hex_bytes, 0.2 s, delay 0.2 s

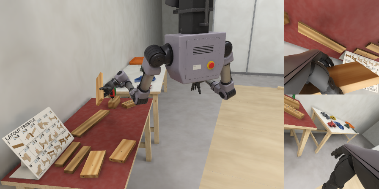R 465 625 1730, 0 100 0, -34 0 94, 96, tips 15 -12 123, 26 105 124, 5 106 125, -16 106 122, -40 102 103. L -352 492 1417, -75 3 -66, 32 -85 -42, 76, tips 20 12 123, 23 -80 125, 5 -79 127, -12 -43 56, -28 -40 51. Base. Camera 801, -2 34 94, 100 6 0

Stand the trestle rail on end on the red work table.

8008008008008008000008008008008008008008008008008008008008008008008008008008008008005D18008008008008008008008008008008008008008008009F2672806
